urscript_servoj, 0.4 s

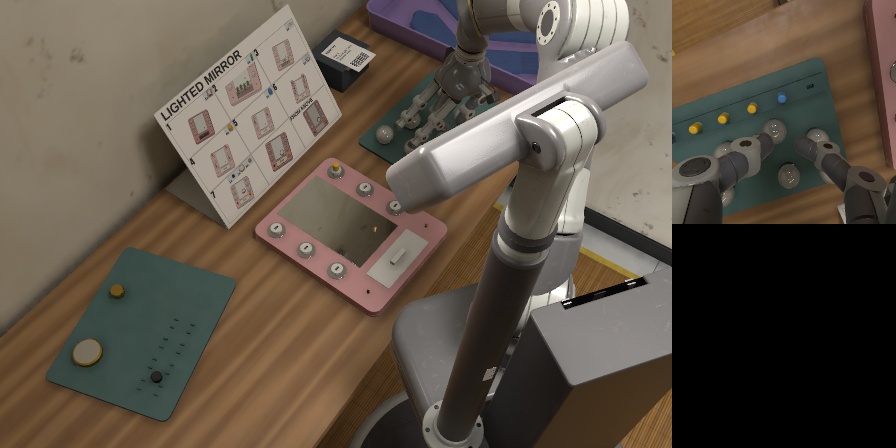R joints 33 37 22 96 -29 60 -124, 607 -151 127, -1 6 -100, -18 98 6, 22, tips 0 -23 176, 30 124 157, 0 21 178, -30 123 159. Torso joints 734. Base. Camera -357 430 1270, 55 -18 -81, -31 -95 0
servoj([0.5833, 0.6444, 0.3829, 1.6834, -0.4986, 1.0402, -2.1598])
rq_move(219)
set_thumb([0.000, -0.023, 0.176])
set_index([0.030, 0.124, 0.157])
set_middle([0.000, 0.021, 0.178])
set_ring([-0.030, 0.123, 0.159])
set_torso([0.734])
set_base([0.000, 0.000, 0.0000])

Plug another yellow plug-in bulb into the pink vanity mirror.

servoj([0.6427, 0.6911, 0.3754, 1.6402, -0.5312, 1.0504, -2.2924])
rq_move(218)
set_thumb([0.000, -0.024, 0.176])
set_index([0.030, 0.124, 0.158])
set_ring([-0.030, 0.125, 0.157])
